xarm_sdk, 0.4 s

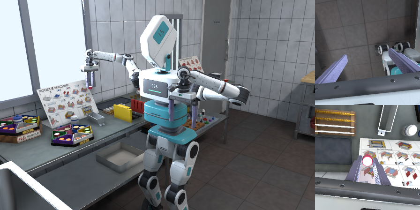R 124 -712 1093, 6 -2 -100, 99 -8 7, 33. L 300 319 1106, 0 0 -100, 0 -100 0, 128. Base. Camera 1336 1031 1626, -72 -61 -32, -65 76 0
right.set_servo_cartesian([123.8, -712.3, 1093.4, 176.3, 0.6, 85.2])
right.set_gripper_position(221)
left.set_servo_cartesian([299.9, 319.4, 1106.0, -179.9, 0.0, 0.0])
left.set_gripper_position(850)
base.move(0.0, 0.0, 0.0)

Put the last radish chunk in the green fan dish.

right.set_servo_cartesian([205.6, -654.5, 1072.2, 172.8, 0.2, 89.2])
right.set_gripper_position(213)
left.set_servo_cartesian([300.1, 319.4, 1105.9, -180.0, 0.0, 0.0])
